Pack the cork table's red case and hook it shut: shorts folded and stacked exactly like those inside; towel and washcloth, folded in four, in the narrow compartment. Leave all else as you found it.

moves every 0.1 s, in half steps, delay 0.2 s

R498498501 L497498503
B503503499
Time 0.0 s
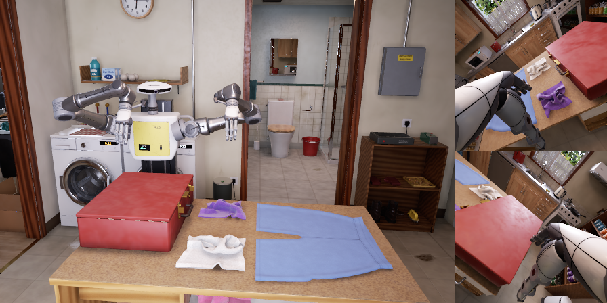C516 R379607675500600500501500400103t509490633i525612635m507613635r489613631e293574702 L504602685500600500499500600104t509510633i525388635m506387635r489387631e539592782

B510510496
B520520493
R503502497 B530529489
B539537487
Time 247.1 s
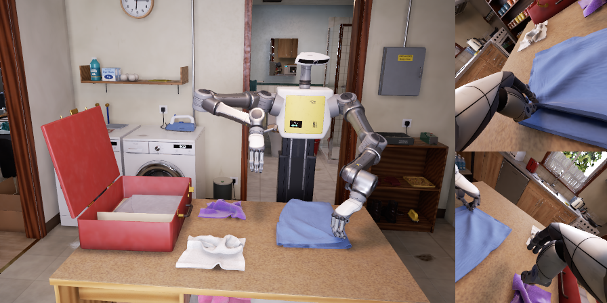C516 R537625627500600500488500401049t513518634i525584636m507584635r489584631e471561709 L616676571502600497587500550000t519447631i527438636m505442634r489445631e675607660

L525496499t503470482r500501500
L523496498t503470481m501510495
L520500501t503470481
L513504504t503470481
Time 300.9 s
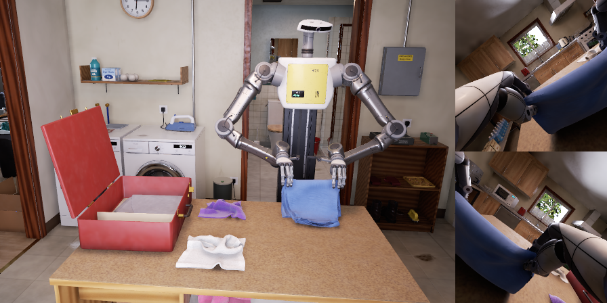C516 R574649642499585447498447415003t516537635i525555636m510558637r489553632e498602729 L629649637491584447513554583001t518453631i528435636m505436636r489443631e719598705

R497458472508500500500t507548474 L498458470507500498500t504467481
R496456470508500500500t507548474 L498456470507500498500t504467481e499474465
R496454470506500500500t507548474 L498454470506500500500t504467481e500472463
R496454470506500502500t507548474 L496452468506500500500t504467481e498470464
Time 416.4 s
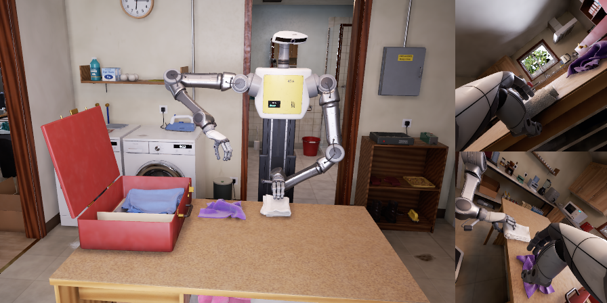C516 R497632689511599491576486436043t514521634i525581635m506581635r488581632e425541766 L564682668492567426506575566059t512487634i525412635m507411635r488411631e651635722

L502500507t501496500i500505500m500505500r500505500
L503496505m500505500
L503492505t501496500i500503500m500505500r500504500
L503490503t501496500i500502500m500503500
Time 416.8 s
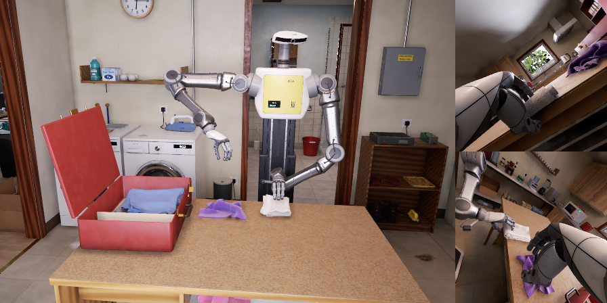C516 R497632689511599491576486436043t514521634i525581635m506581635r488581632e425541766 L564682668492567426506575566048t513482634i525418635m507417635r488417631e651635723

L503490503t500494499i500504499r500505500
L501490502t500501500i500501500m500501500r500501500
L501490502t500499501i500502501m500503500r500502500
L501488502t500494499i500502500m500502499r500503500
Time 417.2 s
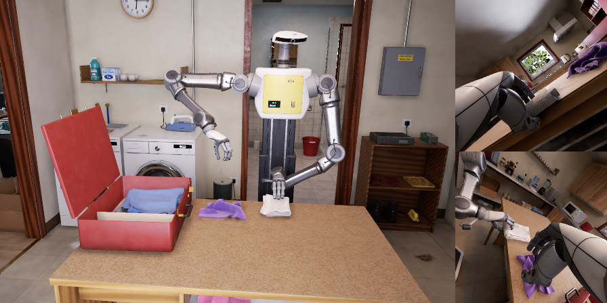C516 R497632689511599491576486436043t514521634i525581635m506581635r488581632e425541766 L565681669493567426507574566038t514476634i525422635m507422635r488422631e652635723

L503488503t502480496i499510498m500506499r500505500
L502488501t500499500i500501500m500501500r500499500
L502488499t499499500i500502500m500501500r500501500
L501488496t500493498i500505499m500503499r500504500
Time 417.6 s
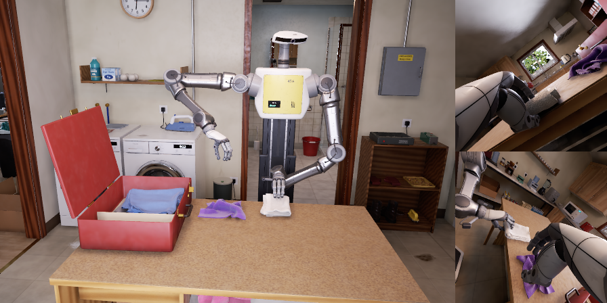C516 R497632689511599491576486436043t514521634i525581635m506581635r488581632e425541766 L565679669492567426507574566026t516469633i525427635m507425635r488426631e652635722

L502488494t500490498r500506500
L500492492t500496500i500502500m500502500
L500496492t499502501r500503500
L500498492t499504501r500503500
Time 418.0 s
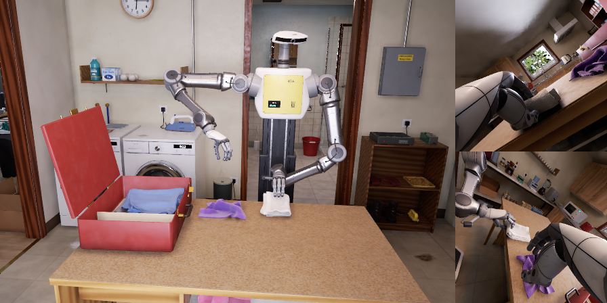C516 R497632689511599491576486436043t514521634i525581635m506581635r488581632e425541766 L565676668492567426506574566015t517462632i525432634m507429634r488430631e653634722

L501498490t499503501m500501501
L501498490t499503501i500499501
L503500490
Lt499502500i500499500m500499500r500499500
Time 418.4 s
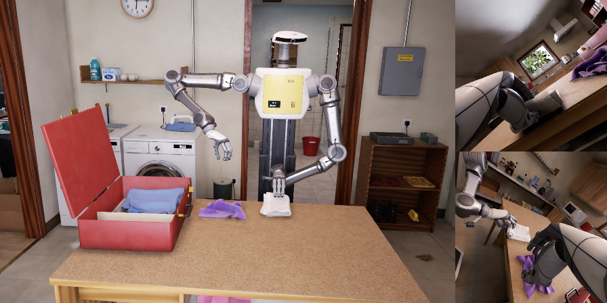C516 R497632689511599491576486436043t514521634i525581635m506581635r488581632e425541766 L564676666492567426507575566019t516466633i525431634m507429635r488434631e653634720

L504502501i500499500r500497500
L503502505t500502500r500495500e495498495
L502502507t500500501i500500501m500502500r500499500
L503502505t500498500i500501500m500501500r500502500
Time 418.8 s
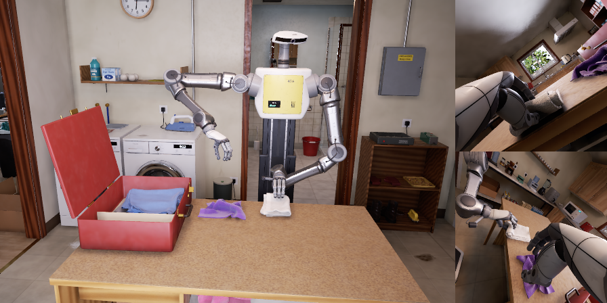C516 R497632689511599491576486436043t514521634i525581635m506581635r488581632e425541766 L564676664492567426507575566023t515468634i525430635m507429635r488432631e653634720

L502502507t501488497i499506498m500503499r500505500
L502502507t500498500i500503500m500502500r500502500
Lt500496499i500503499r500502500
L503502505t501482494i499511497m500506498r500502500
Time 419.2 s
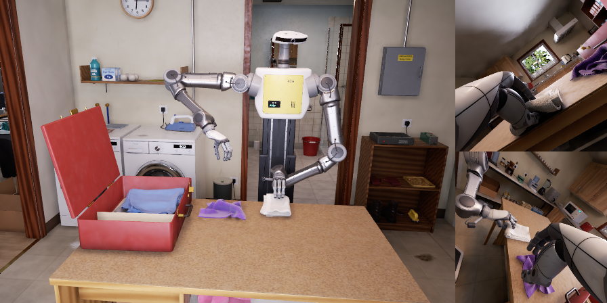C516 R497632689511599491576486436043t514521634i525581635m506581635r488581632e425541766 L565677666492567426506575566015t516463633i524433634m507431635r488433631e652634720

L503502505t504465484i498520492m499511495r500503500
L505502505t504465482i498520491m499511495
L503502505t504467482i497520491m500510496r500503500
L503502505t504468483
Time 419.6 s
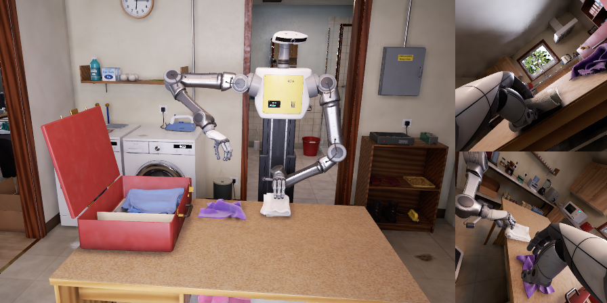C516 R497632689511599491576486436043t514521634i525581635m506581635r488581632e425541766 L565678666492567426506575566006t517458632i525436634m506435634r488436631e652634721

L503500505t504467482i496521491m500511496r500503500
L503500505t504467482m499511496
Lt504467482i499523491m499511496
Lt504467482m499511496
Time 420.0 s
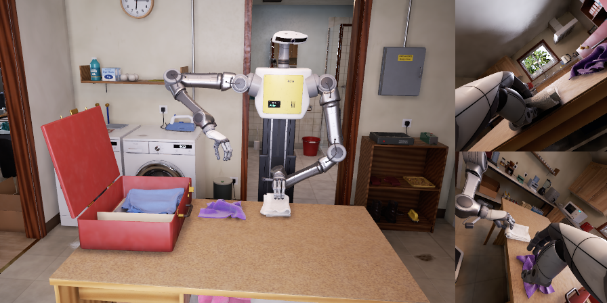C516 R497632689511599491576486436043t514521634i525581635m506581635r488581632e425541766 L565678667492567426507575566005t518457632i522436634m507436634r488438632e653634721

Lt504466481r500502499
Lt504464481i490519492m499513495r500504499
Lt505464481m499514495
Lt504464481i491521491
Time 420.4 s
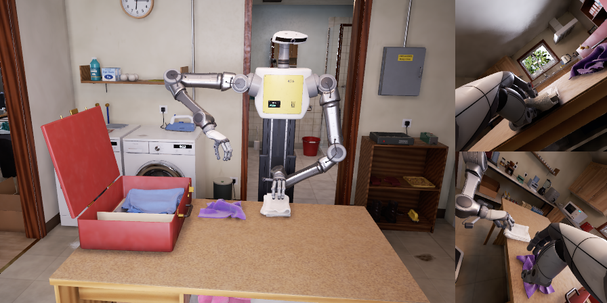C516 R497632689511599491576486436043t514521634i525581635m506581635r488581632e425541766 L565679667492567426506575566003t517457632i532441634m507435635r488438632e652634721

Lt504465481i496525489r500503500
Lt505464480m500513494
Lt505464480m500514494
L502496501t505463480i496525488
L502488494502500499500t505463480
L500478485507500498500t505463479r500502499
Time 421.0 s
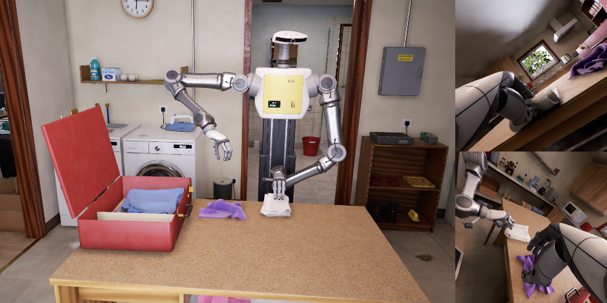C516 R497632689511599491576486436043t514521634i525581635m506581635r488581632e425541766 L565679667492567426507575566003t518456633i525437636m506437635r488442632e653634721

L500472479511500499500t505463479i494525488r500503499
L500470479511500499500t505463479
L500470479508500500500t505463479
L499472481508500500500t505463479
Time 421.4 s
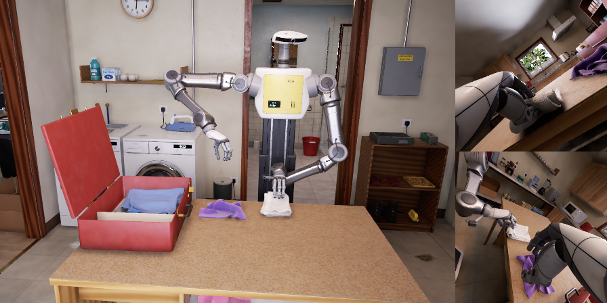C516 R497632689511599491576486436043t514521634i525581635m506581635r488581632e425541766 L565675664493571430507571570002t518456633i526437636m506437635r488444631e655633719

L500470479509498498500t505463479i496526488
L500470479509498498500t505463479e502490478
L500468477508500500500t505463479
L500466477508500500500t505463479
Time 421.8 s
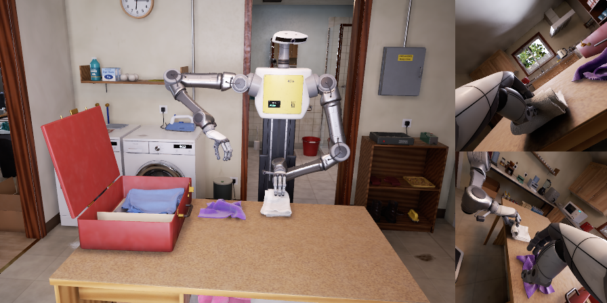C516 R497632689511599491576486436043t514521634i525581635m506581635r488581632e425541766 L564669660494575434508566575002t518456633i525437636m506438635r488444631e655631716

L499464475511500499500t505463479m500514493
L499462475511500499500t505463479
L498458470511500499500t505462479
L498458470511500499500t505462479
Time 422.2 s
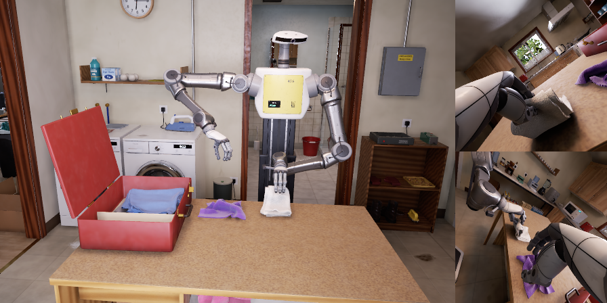C516 R497632689511599491576486436043t514521634i525581635m506581635r488581632e425541766 L564664655495579439508561579002t518456633i525438636m506438635r488444631e656630713

L498456468511500499500t505462479e494486469
L498456468511500499500t505462479i495526488e493484467
L500456469513500499500t505462479e492484469
L500454469513500499500t505462479e490484470
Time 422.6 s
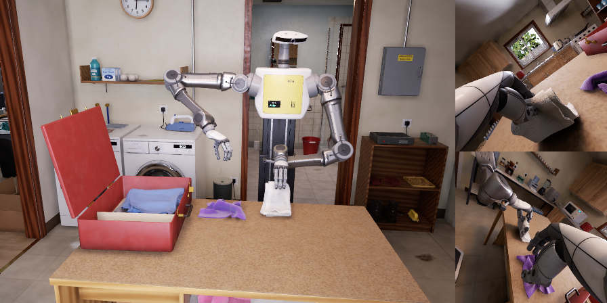C516 R497632689511599491576486436043t514521634i525581635m506581635r488581632e425541766 L563655648495584447509553584002t518456633i525438636m507438635r488444631e655627706

L500456471511500499500t505462479m499515494e490482470
L500456471511500499500t505462479e488480468
L502456469509504498500t505462478m499515493
L503456468507508498500t505461478r500502500
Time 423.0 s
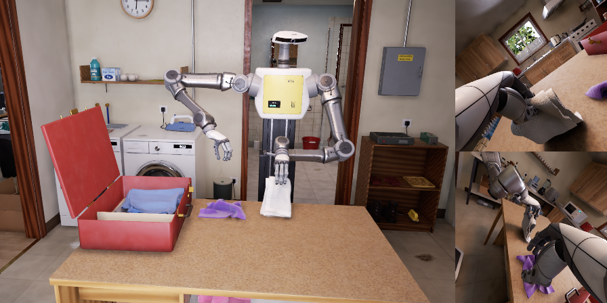C516 R497632689511599491576486436043t514521634i525581635m506581635r488581632e425541766 L563646642496589454509546588002t517456633i526438636m507438636r488444631e654623700

L505456468507512498500t505461478
L506456471506512500500t505461478
L506458471506514500500t505461478
L509458469506514500500t505461478e517464461
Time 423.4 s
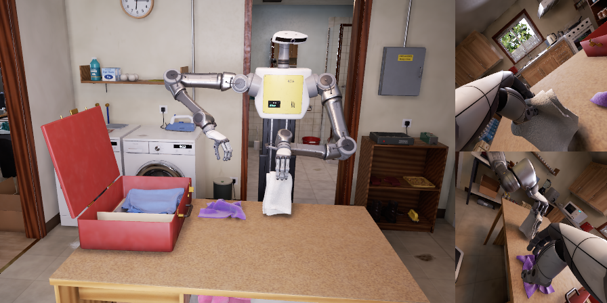C516 R497632689511599491576486436043t514521634i525581635m506581635r488581632e425541766 L563638635495591460515540590002t517456633i526438636m507438636r488445632e655618694

L510458465509512498500t505461478
L512460464509512498500t505461478
L513460460506516500500t505461478
L518460459504522499500t505461478
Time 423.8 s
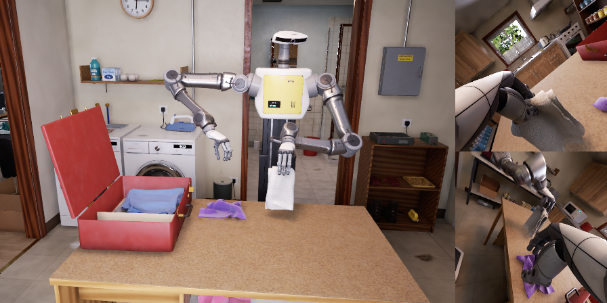C516 R497632689511599491576486436043t514521634i525581635m506581635r488581632e425541766 L564630628492594466523535591002t517456633i526438636m507438636r488445632e659611686

L522460456502524499500t505461478
L525460453502524499500t505461478e545440467
L524462451502526499500t505461478i495526488
L525462449502526499500t505461478
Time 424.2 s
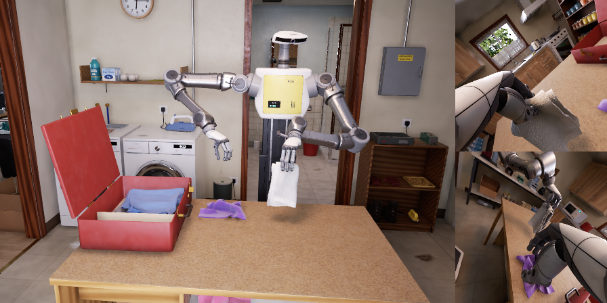C516 R497632689511599491576486436043t514521634i525581635m506581635r488581632e425541766 L567622620489595470536532587001t518456633i526438636m507439636r488446632e667601680

L525464449504526499500t505461478
L524462451504524499500t505461478
L526462451504524499500t505461478i496527487
L526464451502524499500t505461478
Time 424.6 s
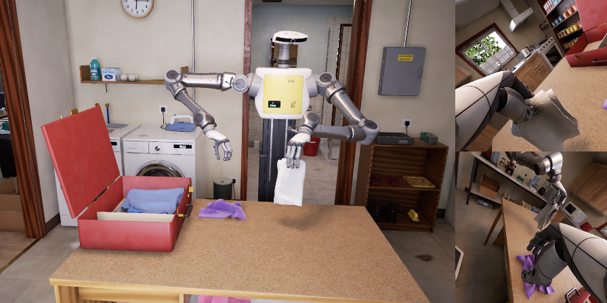C516 R497632689511599491576486436043t514521634i525581635m506581635r488581632e425541767 L571616610486595474550530581001t518456633i524438636m507439635r488446631e673592676

L526466451502524499500t505461478
L525468453505524497500t505461478
L525472455502522499500t505461478
L526474457500520500500t505461478
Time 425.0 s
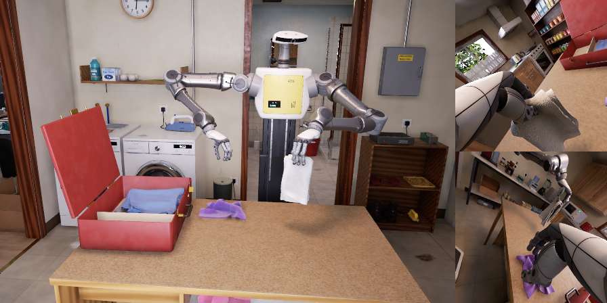C516 R497632689511599491576486436043t514521634i525581635m506581635r488581632e425541767 L576609599483596480565526571001t518456633i525438636m507439635r488446631e679575670

L525478461500518500500t505461478
L527480464500516500500t505461478
L525482463500516500500t505461478
L525482463500516500500t505461478
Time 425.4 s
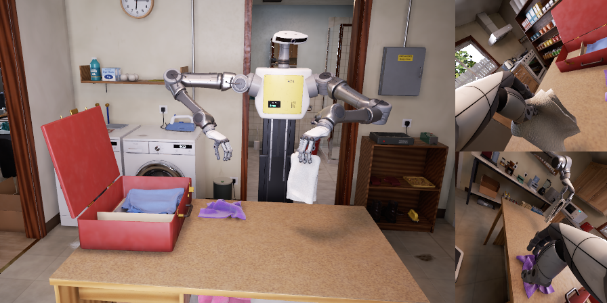C516 R497632689511599491576486436043t514521634i525581635m506581635r488581632e425541767 L581604590481597483575525562001t518456633i525438636m507439635r488446631e680564667

L525482463500516500500t505461478
L526484466500516500500t505461478e483464485
L524484465500516500500t505461478
L525482463500516500500t505462478
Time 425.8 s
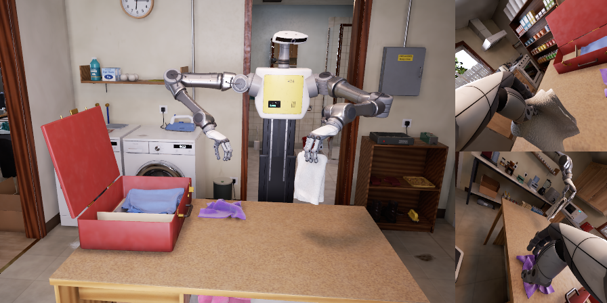C516 R497632689511599491576486436043t514521634i525581635m506581635r488581632e425541767 L585601582479597486581525553001t518456633i525438636m507439635r488446631e678557664

L524482465500516500500t505462478
L524482467500516500500t505462478
L516488480500512500500t505461478
Lt505462478
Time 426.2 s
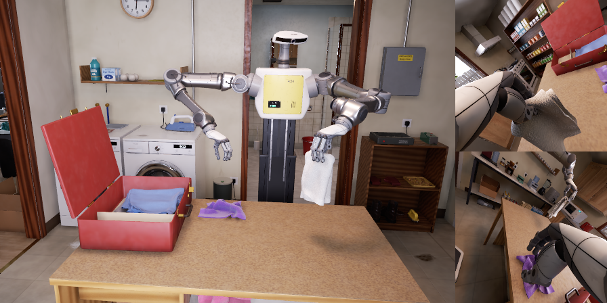C516 R497632689511599491576486436043t514521634i525581635m506581635r488581632e425541767 L590598574477597488586525544001t518456633i525438636m507439635r488446631e673554662

Lt505462478
Lt505462478
Lt505462478
Lt505462478
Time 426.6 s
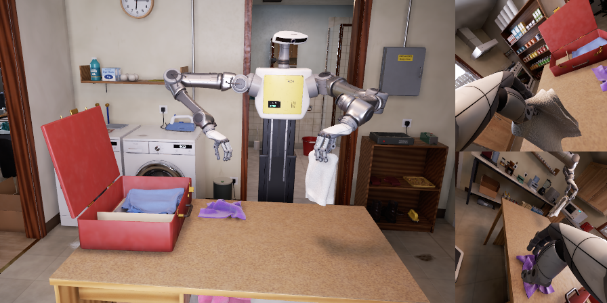C516 R497632689511599491576486436043t514521634i525581635m506581635r488581632e425540767 L591597572477597489588525541001t518456633i525438636m507439635r488446631e671554661

Lt505462478
Lt505462478
Lt505462478
Lt505462478
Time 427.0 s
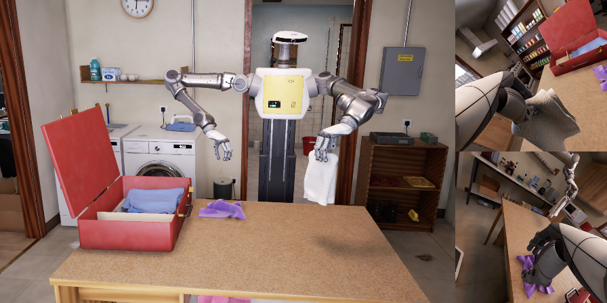C516 R497632689511599491576486436043t514521634i525581635m506581635r488581632e425541767 L591597572477597489588525541001t518456633i525438636m507439635r488446631e671554661

Lt505462478
Lt505462478
Lt505462478
Lt505462478
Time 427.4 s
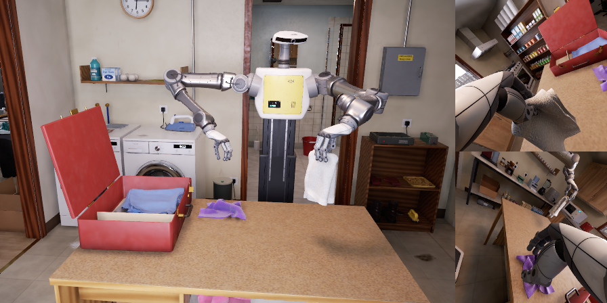C516 R497632689511599491576486436043t514521634i525581635m506581635r488581632e425541767 L591597572477597489588525541001t518456633i525438636m507439635r488446631e671554661

Lt505462478 B502496497
Lt505462478 B506488491
Lt505462478 B511479484
Lt505462478 B516470478
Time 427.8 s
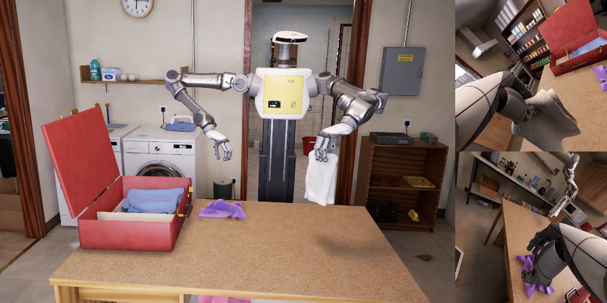C516 R496632689510599490575486436043t514521634i525581635m506581635r488581632e422541767 L590597572477597489588526540001t518456633i525438636m507439635r488446631e668554659

Lt505462478 B521462472
Lt505462478 B524454466
Lt505462478 B527448461
Lt505462478 B529443458
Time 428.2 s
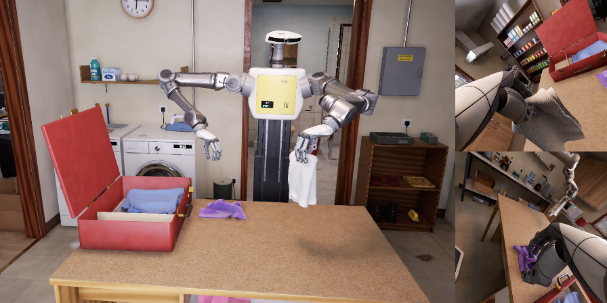C516 R476632689510599490571486431043t514521634i525581635m506581635r488581632e407541773 L562597566476597491590526534001t518456633i525438636m507439635r488446631e643554647

Lt505462478 B531439455
Lt505462478 B532436453
Lt505462478 B532435451
Lt505462478 B532435451
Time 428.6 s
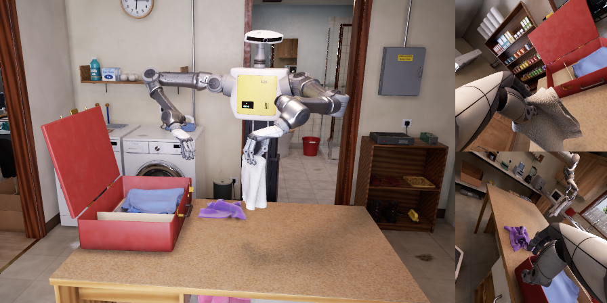C516 R441632693508599489562486423043t514521634i525581635m506581635r488581632e382540786 L511597561475597494594526523001t518456633i525438636m507439635r488446631e600554630

Lt505462478 B532436452
Lt505462478 B532438454
Lt505462478 B530442457
Lt505462478 B527447461
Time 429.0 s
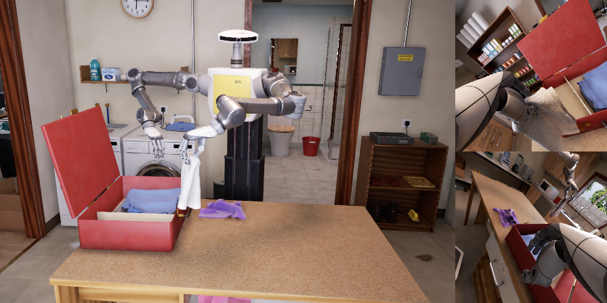C516 R403632703507599488550486415043t514521634i525581635m506581635r488581632e357540803 L453597562475597497596525510001t518456633i525438636m507439635r488446631e553554619

Lt505462478 B523454465
Lt505462478 B520461470
Lt505462478 B516469476
Lt505462478 B512477483
